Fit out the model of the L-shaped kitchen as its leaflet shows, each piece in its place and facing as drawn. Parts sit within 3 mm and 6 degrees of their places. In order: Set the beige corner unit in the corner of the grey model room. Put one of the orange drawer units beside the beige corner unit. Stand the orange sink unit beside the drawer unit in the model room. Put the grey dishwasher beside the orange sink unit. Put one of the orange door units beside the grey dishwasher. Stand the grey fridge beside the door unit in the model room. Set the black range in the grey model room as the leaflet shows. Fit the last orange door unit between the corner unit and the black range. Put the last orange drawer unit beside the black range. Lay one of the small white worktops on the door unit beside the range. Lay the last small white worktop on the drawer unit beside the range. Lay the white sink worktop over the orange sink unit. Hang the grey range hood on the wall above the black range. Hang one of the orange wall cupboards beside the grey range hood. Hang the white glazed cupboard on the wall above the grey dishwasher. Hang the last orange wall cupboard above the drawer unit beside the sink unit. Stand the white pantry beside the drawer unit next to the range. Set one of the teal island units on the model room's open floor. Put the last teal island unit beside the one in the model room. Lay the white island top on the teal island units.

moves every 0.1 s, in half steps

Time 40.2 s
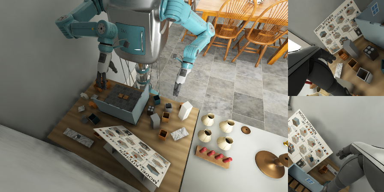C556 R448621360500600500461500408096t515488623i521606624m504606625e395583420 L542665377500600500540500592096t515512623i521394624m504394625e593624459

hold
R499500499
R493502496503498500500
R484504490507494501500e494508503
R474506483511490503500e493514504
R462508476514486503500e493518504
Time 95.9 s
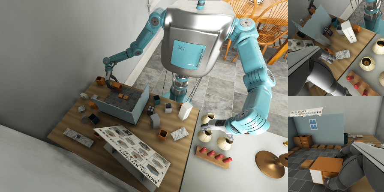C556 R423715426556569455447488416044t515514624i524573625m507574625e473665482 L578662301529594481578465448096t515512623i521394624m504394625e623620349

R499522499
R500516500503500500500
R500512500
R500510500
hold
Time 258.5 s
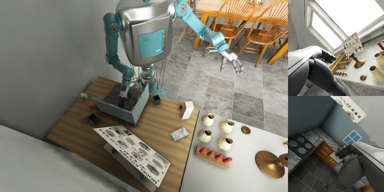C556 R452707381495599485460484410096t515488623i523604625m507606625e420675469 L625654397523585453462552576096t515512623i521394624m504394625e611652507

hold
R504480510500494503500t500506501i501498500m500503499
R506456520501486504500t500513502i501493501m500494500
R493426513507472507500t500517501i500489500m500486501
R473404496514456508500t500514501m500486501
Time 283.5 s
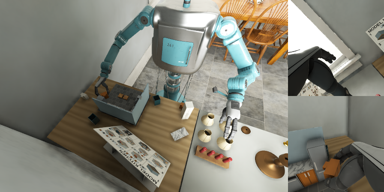C556 R410702395534570437413499451043t515516624i524574625m506574625e441648501 L585654305484585450526552581096t515512623i521394624m504394625e650652394

R523500517500476497500e449424500
R518502513500482500500e470452496
R518500510500482500500e492484503
R523498508500482500500
R525498508499480499500
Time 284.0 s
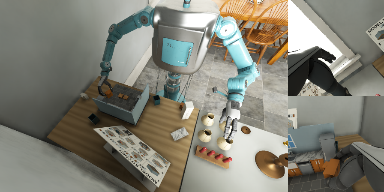C556 R416702399546570445424499435043t516516624i524574625m506574625e434638502 L585655305484585450526552581096t515512623i521394624m504394625e650653394

R535504501499470499500
R552514493500454500500
R542526477500448500500
R507540459500454500500
R491538458499468499500
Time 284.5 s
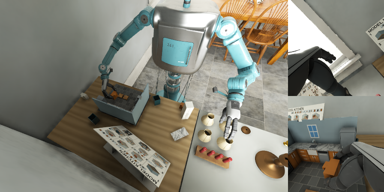C556 R425708395563569465452499412043t516516624i524574625m506574625e441652491 L585654305484585450526552581096t515512623i521394624m504394625e650653394

R496518476
R499506496
R497500503500500503500
hold
hold
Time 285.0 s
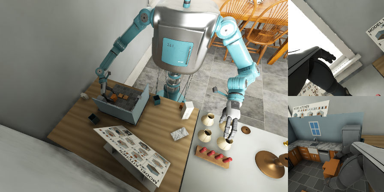C556 R424710392565569469458498409043t516516624i524574625m506574625e442654483 L585654305484585450526552581096t515512623i521394624m504394625e650653394

R500510500501502501500
R500520503500502503500
R500524503
R500520500
R500514497
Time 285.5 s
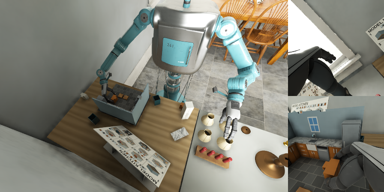C556 R424714393564570468458498409043t516516624i524574625m506574625e443655482 L585654305484585450526552581096t515512623i521394624m504394625e650653394

R500510500t500513498
R500506500501500501500
R500502500
hold
hold
Rt500507499i500497499m500497499
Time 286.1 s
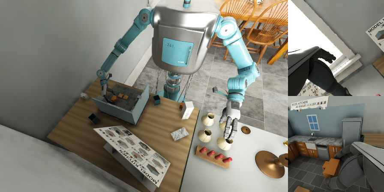C556 R424715393564571469458498409045t516515624i524575625m507574625e443656481 L585654305484585450526552581096t515512623i521394624m504394625e650653394

R499500501t500501500i500500501m500499500
Rt500499500i500501500m500501500
R499496501t500498500i500501500m500502500
R494488503t500498500i500502500m500502500
R487478504t500497500i500503500m500503500
R482468507t500496500i500506500m500506500
R480462509t499498500
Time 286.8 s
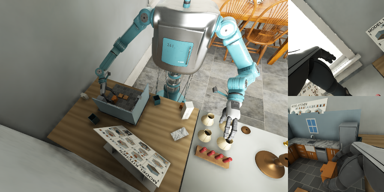C556 R422711394563571469458498409053t516511624i524579626m507579625e441654483 L585654305484585450526552581096t515512623i521394624m504394625e650653394

R487476507t499500500
R497492503
hold
hold
R506490517496504501500t500498500i499503500m500502500
